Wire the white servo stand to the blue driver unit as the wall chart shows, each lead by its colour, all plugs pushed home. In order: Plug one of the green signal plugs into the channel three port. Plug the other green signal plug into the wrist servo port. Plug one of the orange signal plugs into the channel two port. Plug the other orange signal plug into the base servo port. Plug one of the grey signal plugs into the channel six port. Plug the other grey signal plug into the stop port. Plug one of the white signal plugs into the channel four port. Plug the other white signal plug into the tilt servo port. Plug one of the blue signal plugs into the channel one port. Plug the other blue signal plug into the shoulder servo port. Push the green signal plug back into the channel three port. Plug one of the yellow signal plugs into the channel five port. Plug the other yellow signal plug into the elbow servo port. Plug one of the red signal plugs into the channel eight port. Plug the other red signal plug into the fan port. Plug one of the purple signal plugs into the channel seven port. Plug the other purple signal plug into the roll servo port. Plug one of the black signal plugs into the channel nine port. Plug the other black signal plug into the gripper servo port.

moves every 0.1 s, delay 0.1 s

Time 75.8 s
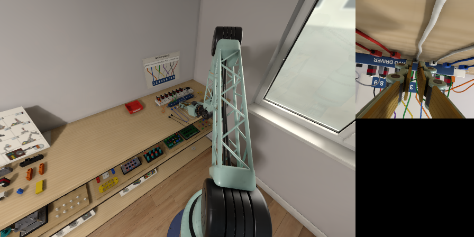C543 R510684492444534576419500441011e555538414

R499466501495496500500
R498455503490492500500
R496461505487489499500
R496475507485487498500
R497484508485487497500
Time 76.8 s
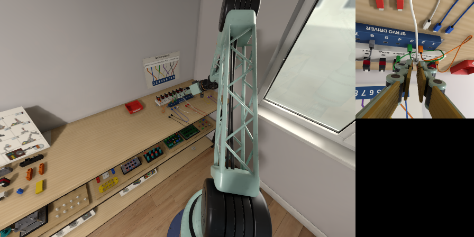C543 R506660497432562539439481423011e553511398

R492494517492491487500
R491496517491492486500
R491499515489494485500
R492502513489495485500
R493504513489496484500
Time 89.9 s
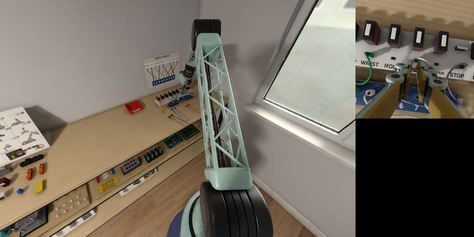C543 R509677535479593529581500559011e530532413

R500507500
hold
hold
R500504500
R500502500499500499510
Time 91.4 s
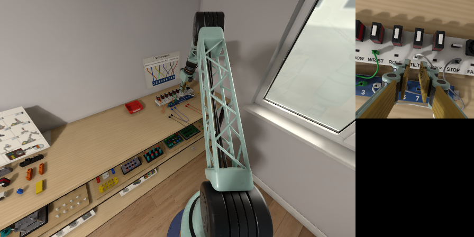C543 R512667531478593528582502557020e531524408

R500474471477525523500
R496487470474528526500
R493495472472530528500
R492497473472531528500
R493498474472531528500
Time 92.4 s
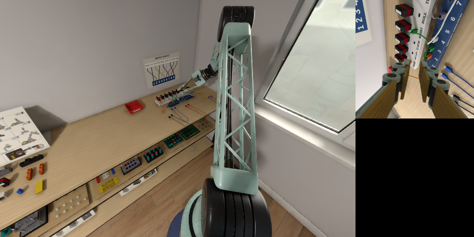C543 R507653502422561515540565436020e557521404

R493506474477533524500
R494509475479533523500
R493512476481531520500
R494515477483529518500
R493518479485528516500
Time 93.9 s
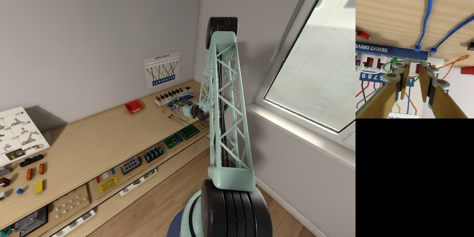C543 R498677479443534575420500439020e546530411

hold
hold
R498504503
R495508507500501500500
R494513508
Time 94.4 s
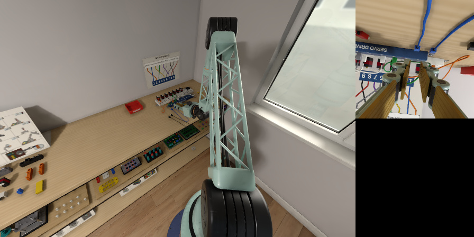C543 R498677480443534575420500439020e545530411

R495515506500502500500
R498514503
R499510501
R501504500
hold
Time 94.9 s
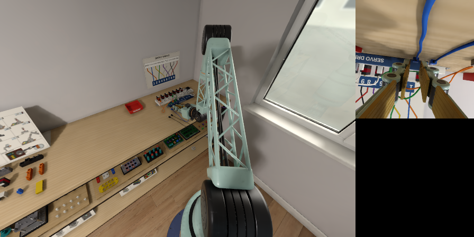C543 R496684483444534576419500441020e542537415

R500500500500500500480
hold
hold
hold
hold
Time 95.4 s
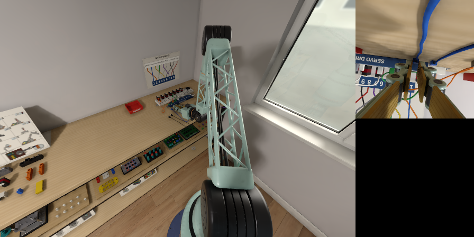C543 R496684483444534576419500441011e543537415

hold
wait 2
R500493500
R500484500499499500500
R499468500496497500500
R498458501492493501500
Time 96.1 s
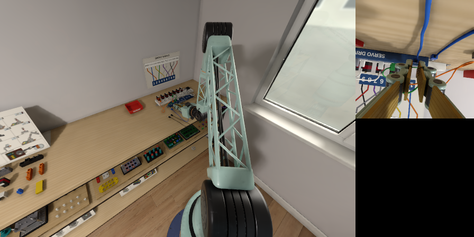C543 R496680483444535575420499440011e543534413

R496463502487490501500
R496476504484487500500
R495483505483486500500
R496485505483487498500
R496487506485489495500
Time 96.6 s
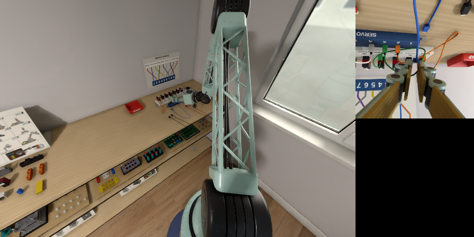C543 R493664484431549553432482429011e547513400

R495489507486490494500
R494490508487491492500
R492492509488491489500
R490492510489492488500
R489493511490493486500
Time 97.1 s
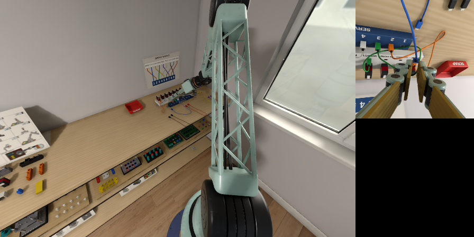C543 R490659488432569525443471423011e543507396

R488496513490493485500
R487499514491493485500
R487502513490494484500
R488504511488496482500
R489506510487498481500
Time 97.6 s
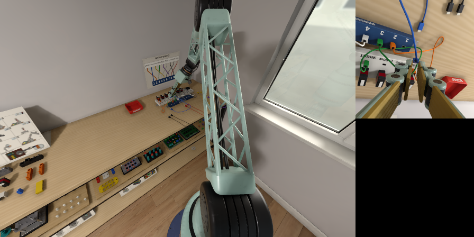C543 R484657495451587502445471422011e530511400

R490508509487500478500
R490510508488503474500
R491511507489505471500
R492513506491507472500
R493515505493508474500
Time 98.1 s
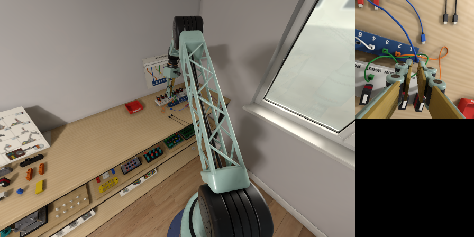C543 R480661500491598481430480431011e510529409

R495518503494507476500
R496525502496505481500
R497529500498504488500
R498524498499502494500
R498515498
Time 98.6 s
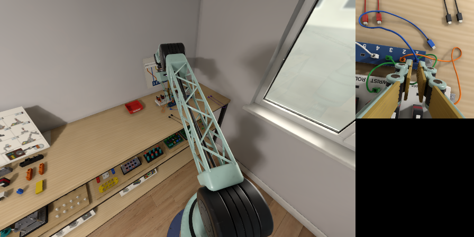C543 R479670502519595473419499441011e492555416

R499506499
hold
hold
hold
hold
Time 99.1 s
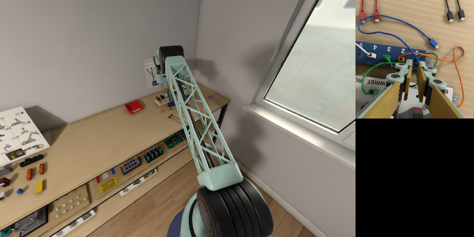C543 R478674502520594473419501441011e491558417

hold
hold
hold
hold
hold
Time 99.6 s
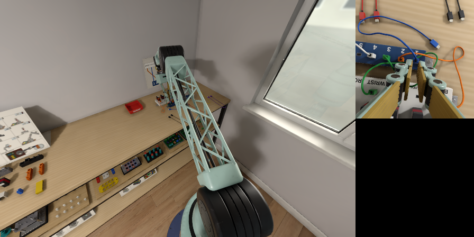C543 R478674502520594473419501441011e491558417

hold
R500502500
R500504499
R500505499
R500504500
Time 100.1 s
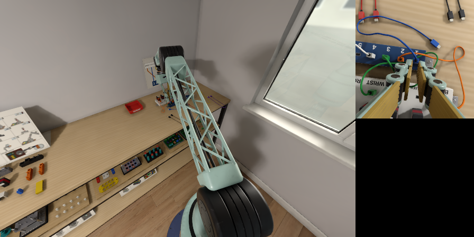C543 R478675502520594473419500441011e491558417

R500503500
R500504500
R500505500
R500508500
R500510500
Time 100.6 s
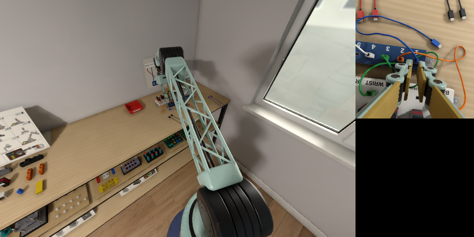C543 R478677502521594473419501441011e491559418

R500510500
R500508500
hold
hold
R500504500
R500502500501500501510
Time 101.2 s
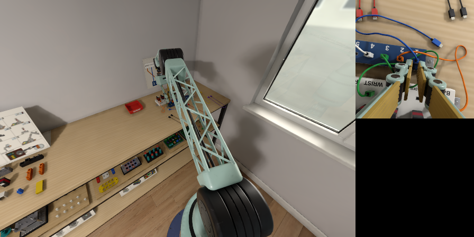C543 R478678502521594472419501441011e491561418

R500501500501500501509
hold
hold
hold
hold
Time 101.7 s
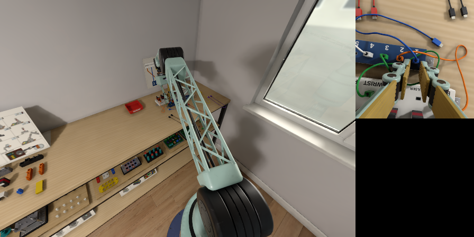C543 R478678502520594473419501441020e491560417

R500499500
R499494502
R497486504
R494473508500499501500
R492461510500498503500
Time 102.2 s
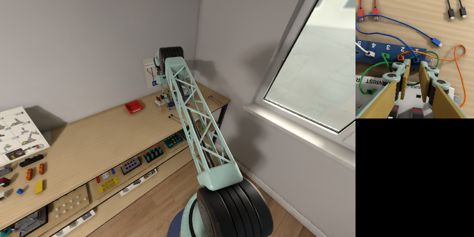C543 R478676502520594473419501441020e491559417

R494455508500493511500
R498457503501488519500
R505469496502485524500
R507484490503484526500
R510494487504484526500
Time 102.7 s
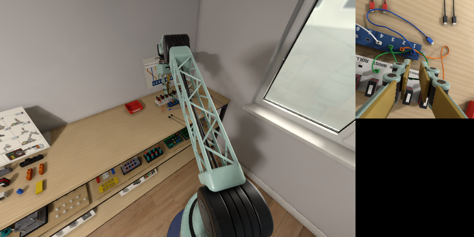C543 R476655505502597477432485429020e499543414

R512495484505485527500
R514496483506485528500
R514499483506485528500
R514501483506486528500
R513504483506487528500
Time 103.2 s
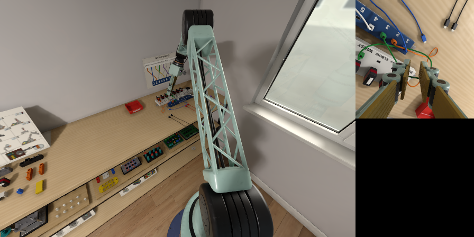C543 R482654497464591482468469410020e521523407

R514505483507488529500
R513510483509490530500
R512514484510491531500
R511518483510492531500
R510526484512494531500
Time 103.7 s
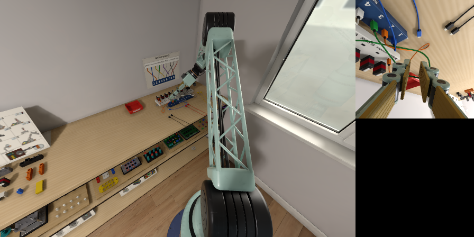C543 R489658488427567484502478402020e543528410

R507532484513496531500
R501534489509498522500
R496532494504500512500
R494521497
R497515499
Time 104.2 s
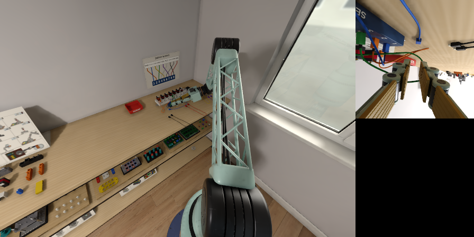C543 R491673482407535488513500401020e557551419

R498506499
R499502499
hold
hold
R495505500500499500500
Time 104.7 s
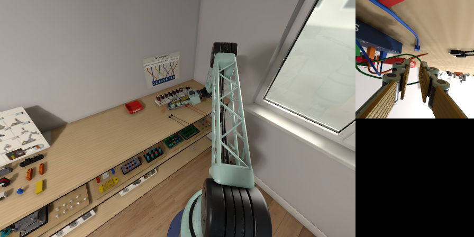C543 R490677481407534488513500401020e557555420

R491509499500498500500
R489515499500498500500
R492515499500498500500
R496514500
R499509499
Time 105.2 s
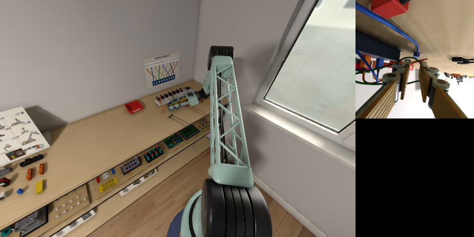C543 R486682481407534485516500401020e554560422

hold
R500501500
hold
R500500500500500500490
R500500500500500500490
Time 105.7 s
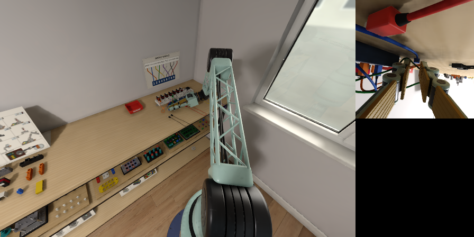C543 R485684481407534485516500401020e554562422

R500501500500500500490
R500501500500500500493
R500500500500500500494
R500500500500500499494
R500500500500500499494
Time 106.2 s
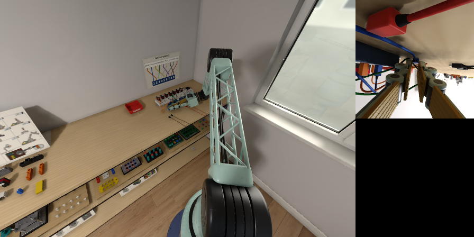C543 R485684481407534485516500401012e554562422

R500500500500500500500
hold
hold
R500493500
R500483500501500499500
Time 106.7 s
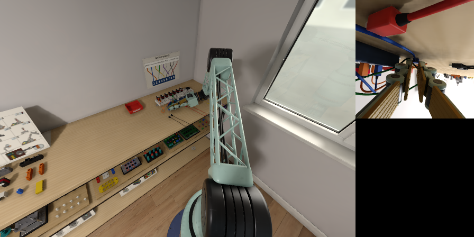C543 R485684481407534485516500401011e554562422

R500467501503498497500
R498455503507495494500
R493454509517486487500
R489460515527477479500
R486471519533472476500
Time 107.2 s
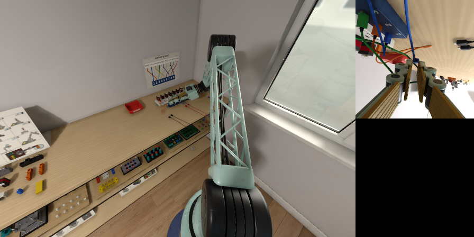C543 R484667483412544483524511404011e550543417

R487481520535471476500
R487491520535470478500
R487495519535469479500
R488498519535468480500
R488501519534467480500
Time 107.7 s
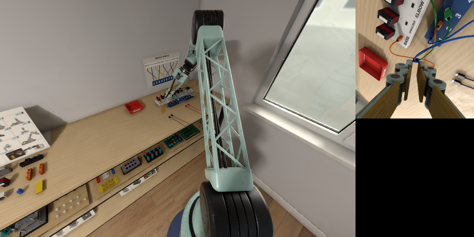C543 R478658493447583484577540450011e527523407

R488505519534466481500
R488508519533465481500
R489512518532466482500
R489517516529470484500
R492525511520479489500
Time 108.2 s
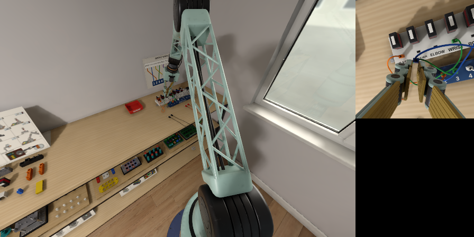C543 R472661503476596515594519528011e509510397

R495529505512489493500
R498526503505495497500
R499515500
R500506499
hold
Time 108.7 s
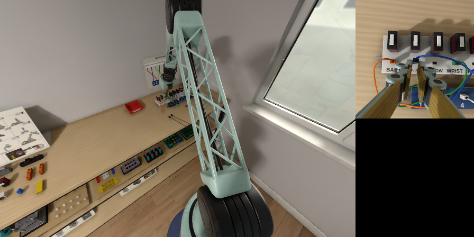C543 R470672506483594529587501550011e504512397

R500501500
hold
hold
hold
hold
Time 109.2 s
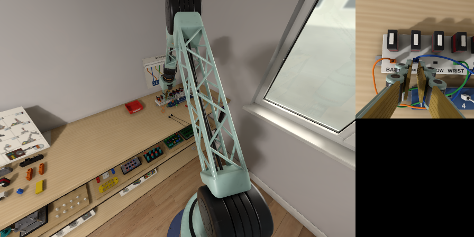C543 R470673506483594529587501550011e504513398

R500503500
R500504500
R500505500
R500503500
R500502500
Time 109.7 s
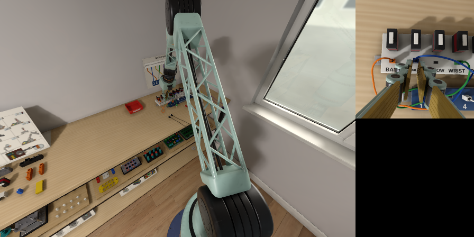C543 R470675506483594529587501550011e503513398

R500503500
R500506500
R500508500
R500511500
R500513500
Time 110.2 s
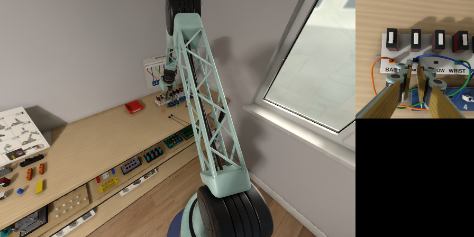C543 R470675506482594530587501550011e503514399

R500514500
hold
hold
R499510499
hold
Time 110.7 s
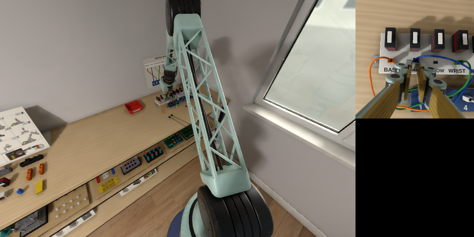C543 R470676506482593531587500549011e503514399

hold
R499505499
R499502499
R499499499499500500500
R499497499
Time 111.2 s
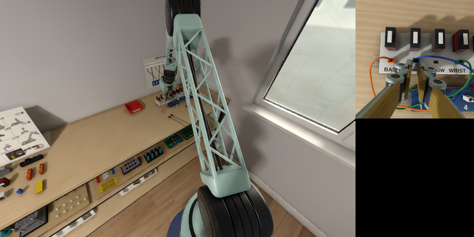C543 R470676506483594529587501549011e503514399

R500495500
R500495500
hold
hold
hold
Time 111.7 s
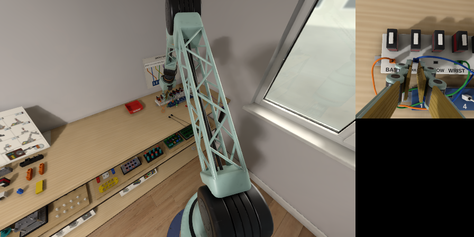C543 R470675506482594530587501549011e503513398

R501500500499498499500
R501500500499495499500
R501501500499494499500
R501501500500495499500
R500501500
R500502500
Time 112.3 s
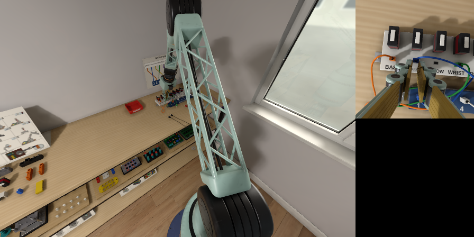C543 R470675506482594527583500556011e504514399

R500503500
R500503500
R500503500
R500503500
R500505500
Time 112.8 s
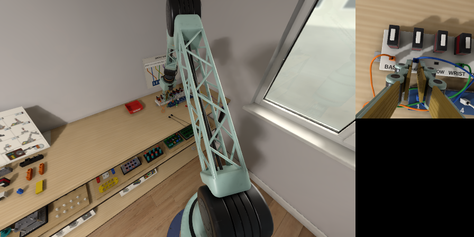C543 R470676506482594528583499556011e504515399

R500507500
R500509500
R500511500
hold
R500508501499500499500
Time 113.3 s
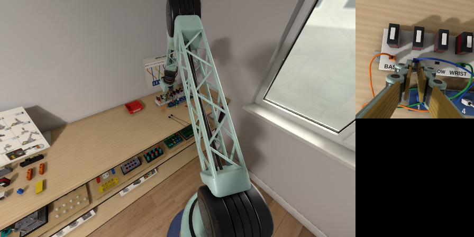C543 R470678506482594528583499556011e504515400

R500505500
hold
hold
R500503500
R501501500499500499510
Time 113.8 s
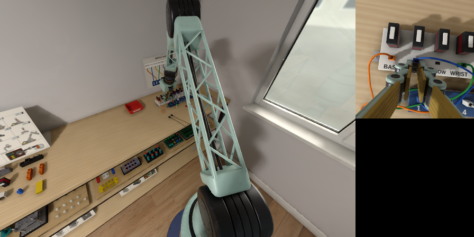C543 R470678506481594528583500556011e504516400

R501501500499500499509
hold
R499501500
R500500500
R501495499
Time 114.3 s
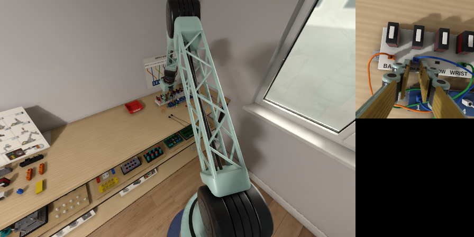C543 R471678506482595527583500556020e504516400

R502487496
R505473492
R507463490
R508458489500500500500
R508460489
